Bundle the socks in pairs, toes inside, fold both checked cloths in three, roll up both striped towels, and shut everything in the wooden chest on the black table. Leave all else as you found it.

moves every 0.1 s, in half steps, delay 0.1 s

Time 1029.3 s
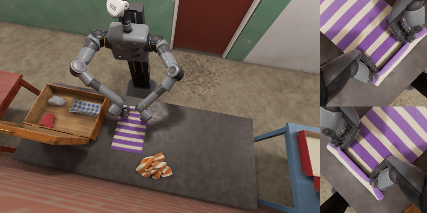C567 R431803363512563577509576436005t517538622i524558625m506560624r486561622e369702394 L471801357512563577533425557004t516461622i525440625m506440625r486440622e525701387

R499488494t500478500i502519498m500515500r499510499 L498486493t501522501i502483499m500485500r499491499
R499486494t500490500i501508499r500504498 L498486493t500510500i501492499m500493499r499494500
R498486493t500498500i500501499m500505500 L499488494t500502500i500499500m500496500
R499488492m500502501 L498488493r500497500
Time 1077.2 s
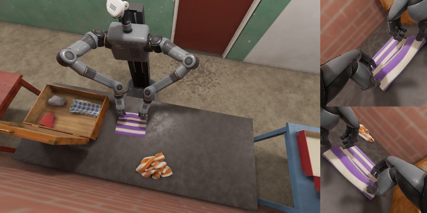C567 R427789355499600492506492401037t517520624i526573625m506574625r485573621e358686401 L468788349499600491538509592036t517480623i526427624m506427625r485427621e551697406

hold
R500514503490500500500m500499500 L502514507491500505500t500499500i500501500
R502528507480500499500 L503526515483500509500t500496500m500501500
R503536510477500497500 L503534518478498511500t500499500m500501500
R504536508475500496500e495566491 L502534517478498511500m500501500
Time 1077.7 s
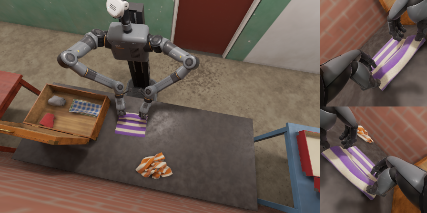C567 R427793355499598483506483402036t517520624i526573625m506573625r485573621e358693399 L468791350495598483538518591034t517478623i526428624m506428625r485427621e553704408

R502536507475500496500e488578496 L502536517477500513500m500499500
R502532507478500495500e487574500 L502532517478500511500t500501500m500499500
R501520506487500497500e492546501 L501520511487500507500
hold
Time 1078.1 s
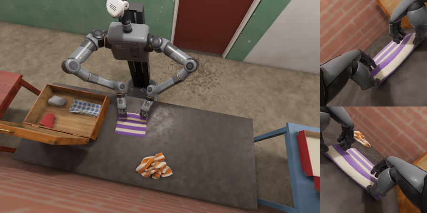C567 R428800356502594467506467406036t517520624i526573625m506573625r485573621e356707398 L468798353488594468535534587034t517479623i526428624m506427625r485427621e555713411

L500500500
hold
hold
hold
R500506500 L500506500
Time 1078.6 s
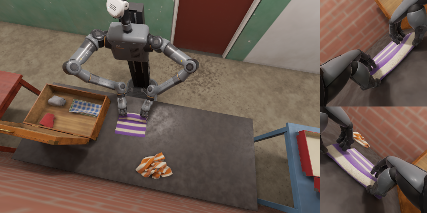C567 R428800356502594466506466406036t517520624i526573625m506573625r485573621e356707398 L468798353487594467535535587035t517479623i526428624m506427625r485427621e555713411

R500514500 L500512500
R500518500 L500516500
R502516501 L500516500
R502514501 L499516502
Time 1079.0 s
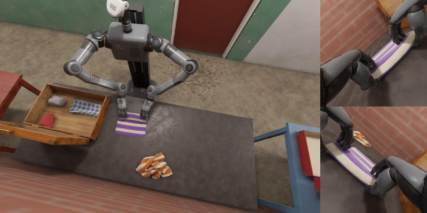C567 R428803356502594466506466406036t517520624i526573625m506573625r485573621e356710398 L468801353487594467535535587035t517479623i526428624m506427625r485427621e555715410

R500516500e495522503 L499516502e493504492
R500516500e492530507 L502516501
R498516499i500499500e492526507 L501516498
R498512499 L500512500
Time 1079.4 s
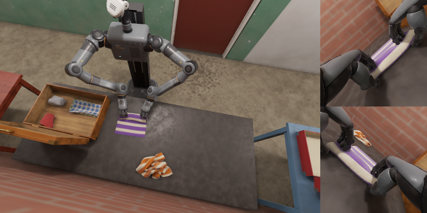C567 R428806356502594466506466406036t517521624i526573625m506572625r485573621e355714399 L468804354487593467535536587034t517478623i526428624m506427624r485427621e554717409

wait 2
Lt500502501i500500501
Lm500501500
Rt499500500r500499500 Lt501503501
Rt499503500i500497500m500497500r500497500 Lt501499500i500503500m500503500r500502500
R498508496t500505500i499495500m500495500r500495500 L500508497496500502500t500496500i499507500m500505500r500505500
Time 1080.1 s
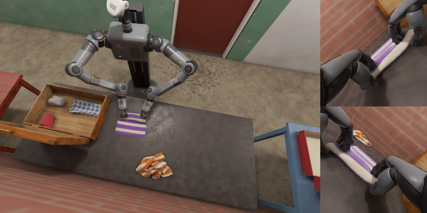C567 R428806357502594466506466406035t517521624i526573625m506572625r485573621e355715399 L468804354487593467535536587033t516477624i526428625m506428624r485427621e554717409

R498508493m500495500 L499508494492500504500t500495500
R501508493t500505500i499494500m500495500r500495500 L498506493492500504500i499507499m500505500r500505500
R501508493t500504500i499495500m500495500r500495500 L499506492t500497500i499507499m500505500r500505500
R498508493t500504500i499495500m500495500 L497504490497498500500t500497500i499507499m500505500r500505500
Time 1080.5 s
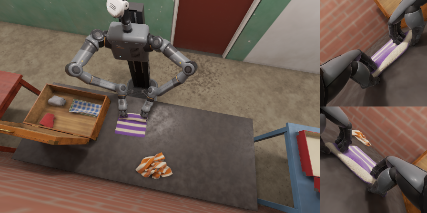C567 R428806355502594465506465406025t517526624i525568625m506567624r486568621e355715399 L468805353485592463534540585021t517472623i525435625m506433624r486432621e553719409

R498508493t500504500i499494500m500495500r500496500 L497504490t500497500m500505500r500505500
R499508492t500505500i499494500m500495500r500495500 L497504490t500497500i500504500m500505500r500505500
R499508492t500506500i499494500m500495500 L499502492t500496500i500504500m500505500r500505500
R497510490t500504499i499493499m500495500r500496500 L498502493t500496500i500504500m500505500r500505500
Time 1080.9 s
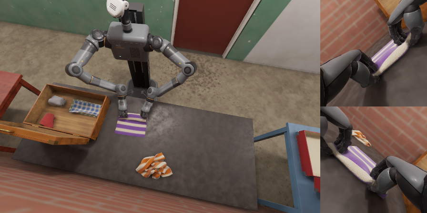C567 R429806354502594466506465406018t517528624i525563625m506563625r486563621e355715399 L467805351485591462533541585012t517469623i525442624m506439624r486438621e553719408

R497510490t500502499i499493499m500494500r500495500 L498504493t500496500i500504500m500505500r500505500
Ri500497499 Lt500496500i500504500m500505500r500505500
Rm500494499r500495500 Lt500495500i500504500m500505500r500505500
Ri500498499m500499499r501494500 Lt500494500i500505500m500506500r500505500
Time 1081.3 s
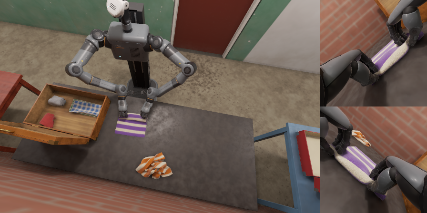C567 R429806353502594465506465406016t518526624i525559625m506559625r486558621e355714399 L467805351485591461533541585005t517466624i524446625m506443625r487444621e553719408

Rt501519495i499490497m500495498r501494500 Lt500493499i499506499m500507499r500505500
Rt503534487i498482493m500491495 Lt500496499i500504499m500503499r501506500
Rt504543479i498476489m500487494 Lt502479493i499511496m500508496
Lt504465484i498519491m500511494
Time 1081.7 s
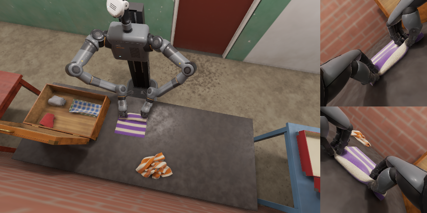C567 R429805353502594465506465406008t518533623i524557624m506558624r487554622e355714399 L467804351485591461533541585002t517466625i524448625m506446626r487450621e553719408

Rt504536481m500487494r500497499 Lt506455475i498526486m500514492
Rt504536481i498476489m500486494
Rt504536481i498475489r500496499
Rt504537481m500485494r500495499
Ri498475488m500485493
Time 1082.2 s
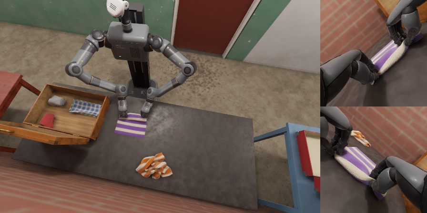C567 R429805353502594465506465407006t518535623i524556625m506557625r487553622e355714399 L467805351485591461533541585000t517462624i524447625m506449624r487452621e553719408

R498512506t505538480i498474488m500485493r501492497 L502504501i498527486
R502504530t505539480m500484493 L506500525
R506496556e499504502 L510496552
R509494566i498473487r500494497e503504500 L511492563
R508496560t505540479i498473487m500484492e503506500 L510492559
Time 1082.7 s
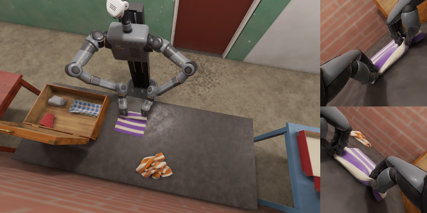C567 R430804360502594466506466406005t518535623i524556625m506556626r487549621e355715399 L468804358485591462533541585000t516462624i524447626m506448624r487452621e556719412

R505498542i498473487m500484492e503506500 L507494539
R503498525503500500500m500484492 L503496522503500500500
R501494508514500498500i498472486 L501490506515500497500
R498486496525500497500t505541478m500483492 L501484493527500496500e499460494
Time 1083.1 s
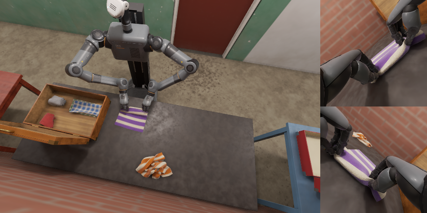C567 R431803368502594467506467406004t518535623i524555626m506556626r487547620e354714400 L469803365486592463533539586000t516462624i524447626m506448624r487452621e558717414

R494484488531500496500 L500482484532500495500
R494484482532500495500 L499482479533500493500
R495486478532500495500 L498484473533500493500
R494486472531500496500i498473487e498450503 L496484469532500495500
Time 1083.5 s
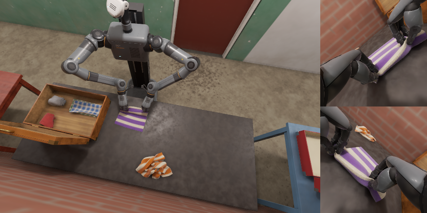C567 R430800366506599489505489401003t518534623i524554625m506554626r487546619e350705402 L469799363489598486535517592000t516462624i524447625m506448624r487452621e556707411

R493486467531500496500 L496486463534500496500
R492490465532500495500 L495490461532500495500
R493494464532500495500t506543477i498473486m500485492 L495492458533500493500
R491496460531498496500m500485492 L494494457533498493500
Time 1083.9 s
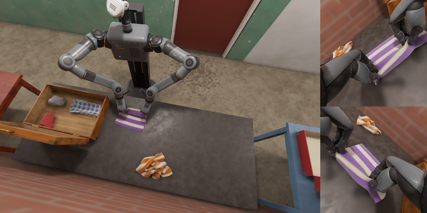C567 R429798360509599513504513401003t517534624i524553625m506553625r488545619e352696401 L468797356492599511536493593000t516462624i524448625m506448624r487452621e549697404

R491500460531498496500 L495498455533498493500
R491504463531500496500 L496502456533498493500e431460455
R491506463531500496500 L495504458532498495500
R493508464531500496500e541500481 L495506461533500493500
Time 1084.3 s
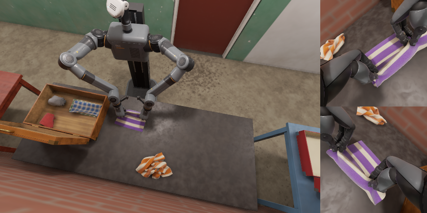C567 R428798352513593535506535406002t517534624i524552625m506552625r488545618e359692399 L467796347496594535534469589000t516462624i524448625m506448624r487452621e534689394

R495512468531500496500t506544477e535520482 L496508463532500492500
R495514471532500498500 L494512469533500493500
R495516478532500498500 L496516476532500495500
R495516481532500495500t506544476 L498518480532500495500
